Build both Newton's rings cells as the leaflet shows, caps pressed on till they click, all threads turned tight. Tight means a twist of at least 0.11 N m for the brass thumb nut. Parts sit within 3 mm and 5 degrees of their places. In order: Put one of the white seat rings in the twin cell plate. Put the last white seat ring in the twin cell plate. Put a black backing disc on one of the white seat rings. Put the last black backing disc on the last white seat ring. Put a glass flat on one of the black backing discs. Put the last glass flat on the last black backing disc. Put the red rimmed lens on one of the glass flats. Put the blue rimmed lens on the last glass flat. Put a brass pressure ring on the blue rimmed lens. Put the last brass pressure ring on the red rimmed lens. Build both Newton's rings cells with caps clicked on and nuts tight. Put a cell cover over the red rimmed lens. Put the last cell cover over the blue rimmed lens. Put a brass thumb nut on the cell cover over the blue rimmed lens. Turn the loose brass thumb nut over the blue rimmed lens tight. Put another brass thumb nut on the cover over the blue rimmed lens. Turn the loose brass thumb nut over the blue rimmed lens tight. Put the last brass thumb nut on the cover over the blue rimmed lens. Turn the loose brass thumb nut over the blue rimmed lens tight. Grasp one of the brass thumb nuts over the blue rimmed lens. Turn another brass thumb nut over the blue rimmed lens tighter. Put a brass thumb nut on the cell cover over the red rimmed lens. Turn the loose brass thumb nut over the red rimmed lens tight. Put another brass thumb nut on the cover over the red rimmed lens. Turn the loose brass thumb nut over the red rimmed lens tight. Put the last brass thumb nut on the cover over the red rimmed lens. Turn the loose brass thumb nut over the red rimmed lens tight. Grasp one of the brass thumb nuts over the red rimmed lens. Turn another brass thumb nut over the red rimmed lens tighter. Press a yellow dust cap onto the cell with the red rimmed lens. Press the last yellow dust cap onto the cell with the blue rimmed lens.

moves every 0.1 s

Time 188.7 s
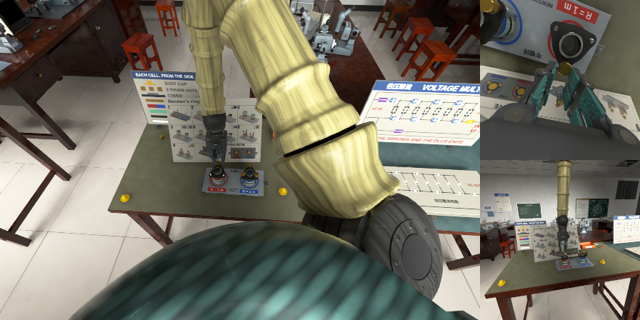C554 R478683395499600499400499507023e487508373 E462554

R493500490
R495499477
R495499471
R497499473
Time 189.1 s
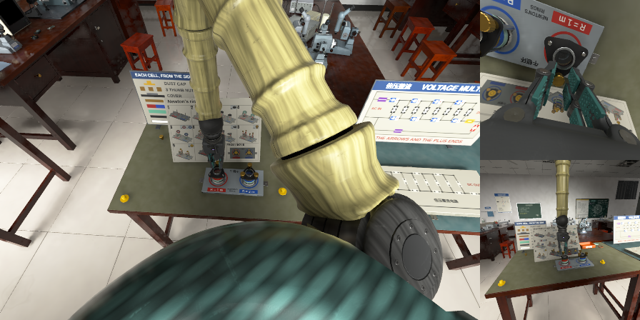C554 R476683388500600500400500507024e483507370 E462554

R502499482
R506500494
R507500510
R505500522
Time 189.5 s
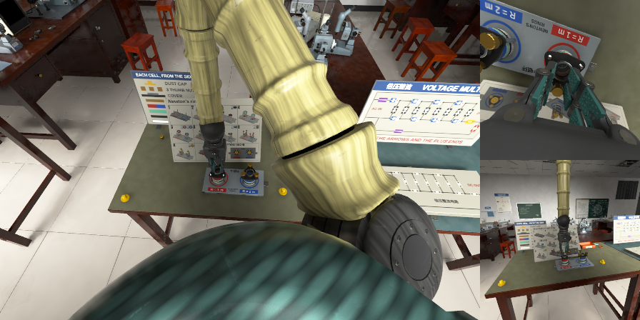C554 R478683385499600500400499506024e485506371 E462554

R504500528
R504500528
R499500518
R494500505
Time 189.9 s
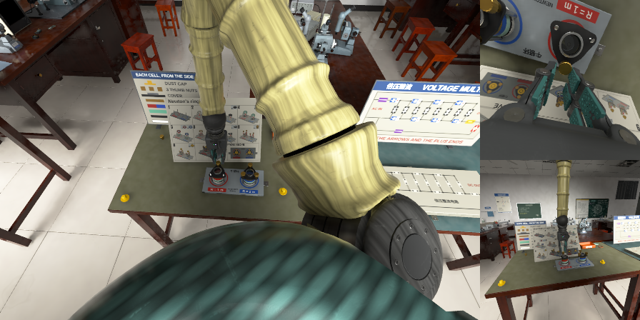C554 R478683395499600500400499507023e487508373 E462554

R494499489
R495499477
R495499471
R496499472
